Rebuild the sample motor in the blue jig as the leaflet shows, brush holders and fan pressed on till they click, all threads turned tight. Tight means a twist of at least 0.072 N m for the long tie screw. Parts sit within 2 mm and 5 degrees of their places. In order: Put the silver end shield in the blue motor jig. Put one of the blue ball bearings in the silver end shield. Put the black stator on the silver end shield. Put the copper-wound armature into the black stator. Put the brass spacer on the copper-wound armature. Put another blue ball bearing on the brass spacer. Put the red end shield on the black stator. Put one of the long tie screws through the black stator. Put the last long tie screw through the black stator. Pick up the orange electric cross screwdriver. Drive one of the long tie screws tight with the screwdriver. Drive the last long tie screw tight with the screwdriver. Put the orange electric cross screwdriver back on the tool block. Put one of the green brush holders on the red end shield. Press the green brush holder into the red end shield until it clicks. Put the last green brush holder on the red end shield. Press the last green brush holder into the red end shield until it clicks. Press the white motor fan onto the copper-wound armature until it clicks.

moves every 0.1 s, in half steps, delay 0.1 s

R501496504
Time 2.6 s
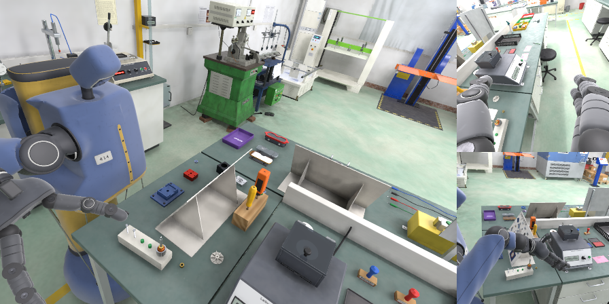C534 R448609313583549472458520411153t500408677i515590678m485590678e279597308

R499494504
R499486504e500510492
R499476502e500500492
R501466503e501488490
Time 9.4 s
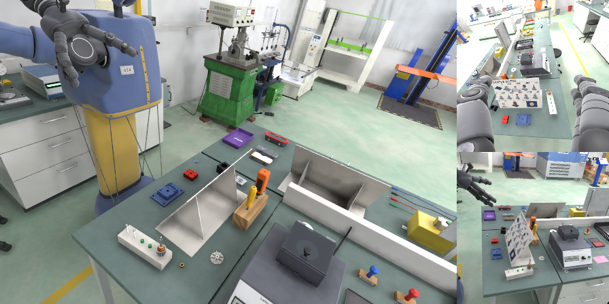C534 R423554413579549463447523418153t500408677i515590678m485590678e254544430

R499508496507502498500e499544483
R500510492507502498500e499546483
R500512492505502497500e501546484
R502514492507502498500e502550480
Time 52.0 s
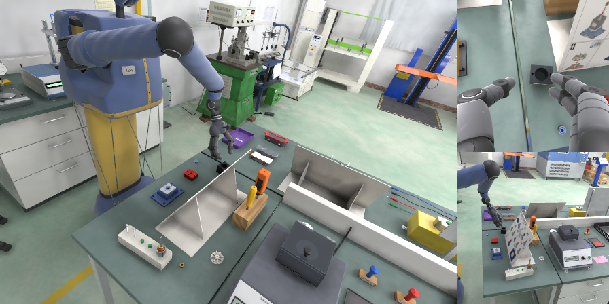C534 R523683511535587464428500430067t500454677i515544678m485543678e460541464

R505522458
R506540462500502500500
R503562478
R500568494
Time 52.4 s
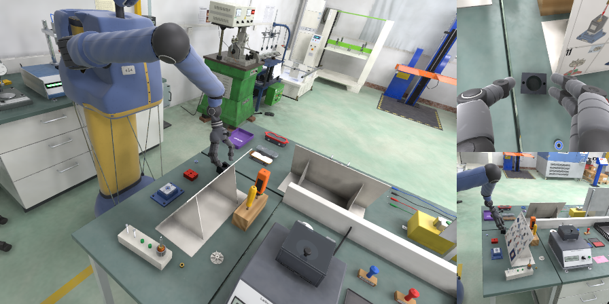C534 R524689502534587464427500432067t500454677i515544678m485544678e459545459

R499546504
hold
hold
hold
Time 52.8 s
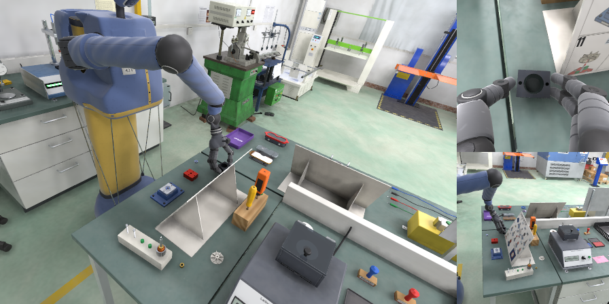C534 R524697502534587464427500431067t500454677i515544678m485544678e461552458

Rt500505500i500496500m500496500
R499498502i500495500m500495500
Rt500505500i500495500m500495500
R499496502t500506500i500495500m500495500
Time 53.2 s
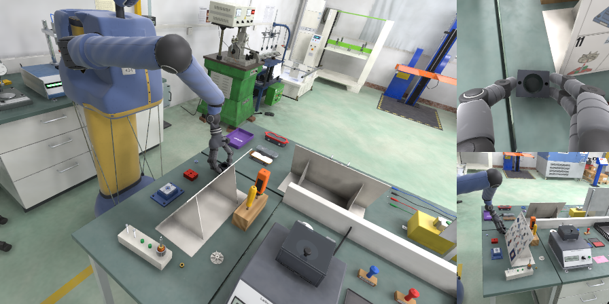C534 R524697502534587464427500431058t500459677i515540678m485540678e461552458

Rt500506500i500495500m500495500
Rt500501500i500495500m500499500
Rt500511497i500492498m500492498
Rt500522493i500484496m500484496
Rt500532489i500477494m500477494
Rt500530490
Rt500530490i500477494m500476494
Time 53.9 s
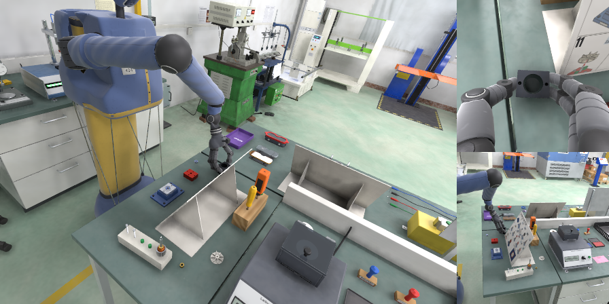C534 R524697502534587464427500431052t500463676i515537678m485537678e461552458

hold
hold
R499494504
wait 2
R499480502499500497500
R494466500e490474497
R474460496500498500500
R449458488500496500500
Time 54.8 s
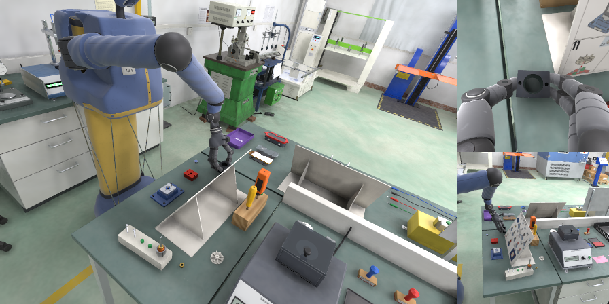C534 R523694501535586464427500431052t500463676i515537678m485537678e459548457

R423462478500494500500
R405466468499494502500
R397470461499492502500e441470440
R394472456499492502500e434472435
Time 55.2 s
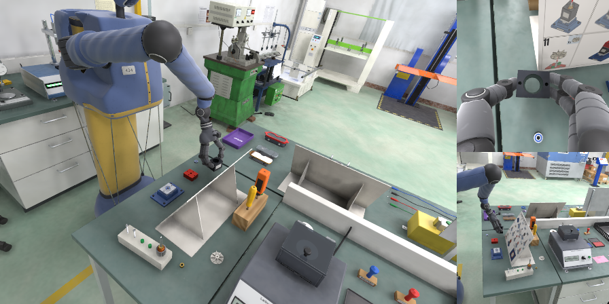C534 R506687496536586465431500428052t500463676i515537678m485537678e448540447

R396474451499492502500e424474428
R398476443499494502500e414480421
R405476435499494502500e401484414
R413476429499492502500e384490407
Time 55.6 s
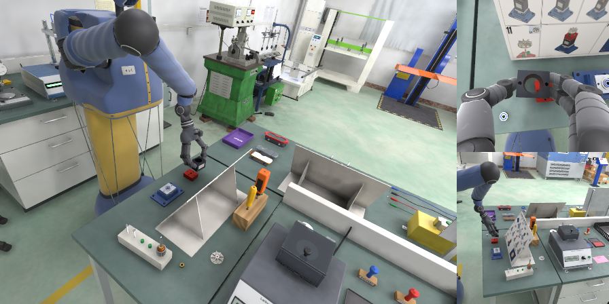C534 R485682484538587468435500424052t500463676i515537678m485537678e431535431

R423480425499492502500e374494406
R432482424500494500500e370486419
R442484423500494500500e363492423
R452486424499494502500e352510422
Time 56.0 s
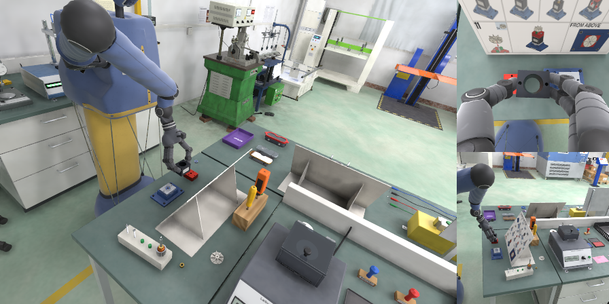C534 R471680470540587470439500421052t500463676i515537678m485537678e412533418

R459490422499496502500e348526423
R465498424500496500500e351536432
R472508435500496500500e371546443
R484526464e421566456
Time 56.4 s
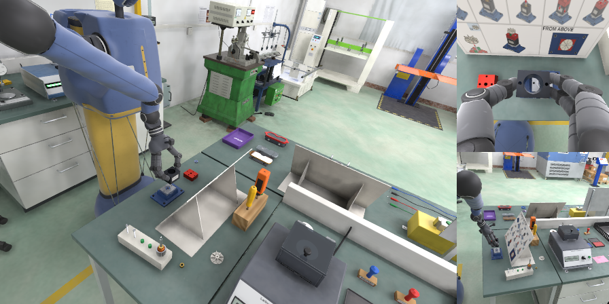C534 R461679451540587471442500418052t500463676i515537678m485537678e377539401

R496530492e464570468
R501520504e486546483
Re488518492
hold
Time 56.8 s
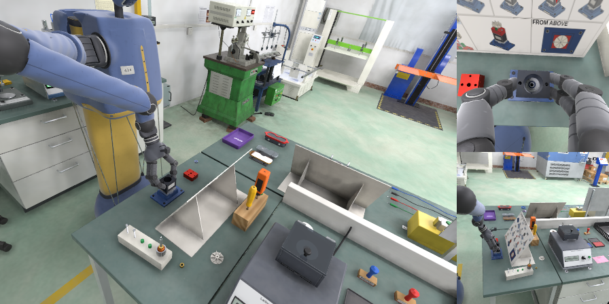C534 R460685447540587472443500418052t500463676i515537678m485537678e374548398

hold
R498498506499500497500
R500502506e485528489
R500504506e481538486
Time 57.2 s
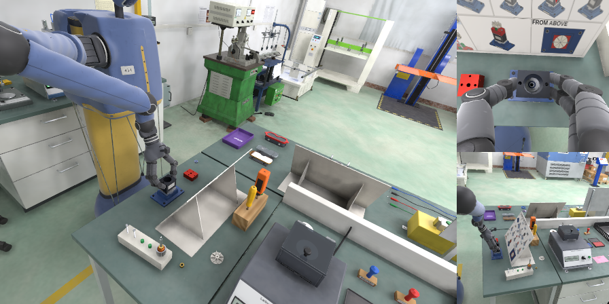C534 R460685448541587471443500418052t500463676i515537678m485537678e374549397

R501502503e481536488
R501500504e479534487
R499500504e480530490
Re483520493
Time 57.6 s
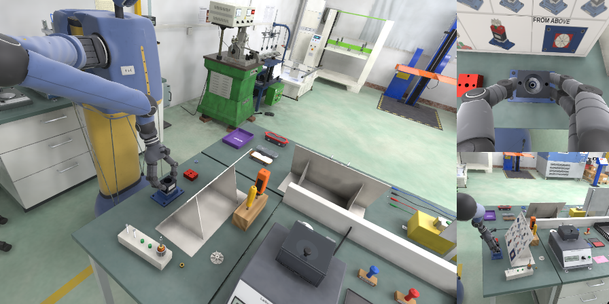C534 R460687448541587471443500418052t500463676i515537678m485537678e372557395

hold
hold
R501500504t500523494i500482496m500482496e483516493
Rt500508498i500494499m500494499e478526491
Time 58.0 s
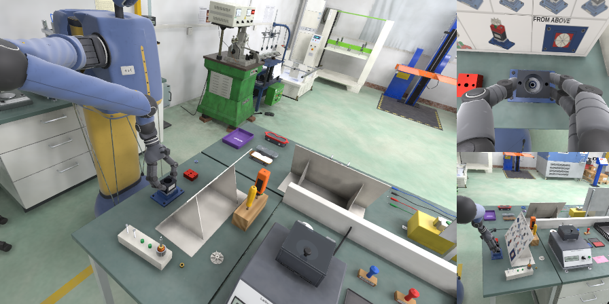C534 R460687448541586471443500418052t500463676i515537678m485537678e372557395

R499500502t500499500i500501500m500501500e480522492
Rt500498500i500502500m500502500
Rt500497500i500503500m500503500
Rt500497500i500504500m500504500
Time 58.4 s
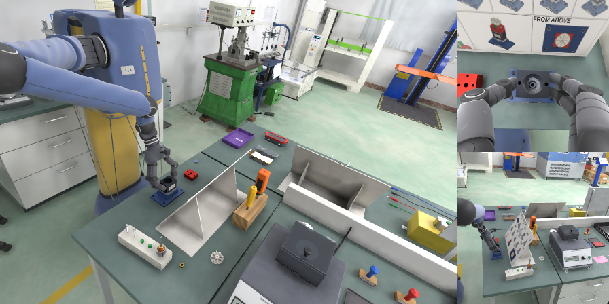C534 R460687448541586471443500418057t500460677i515539678m485539678e371560394

Rt500494500i500505500m500505500
R499496504
Rt500497500
hold
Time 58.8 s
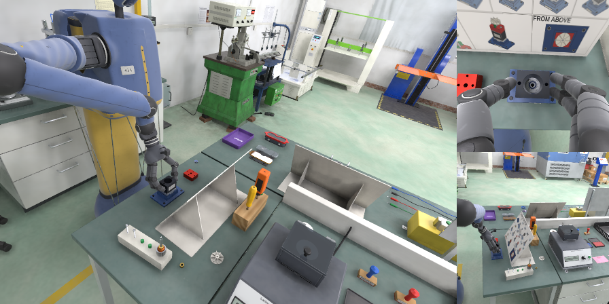C534 R460687448541586471443500418067t500454677i515543678m485544678e371560394

hold
hold
R499482504e475514492
R499462504e467516492
R499446502e466500494
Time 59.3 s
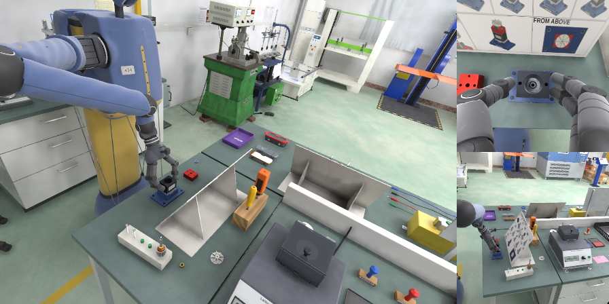C534 R460684448541586471443500418067t500454677i515544678m485544678e368561393

R502438494497498501500e467478498
R503438457492492504500e440472498
R505446418489488509500e412484493
R506456389486486510500e402496492
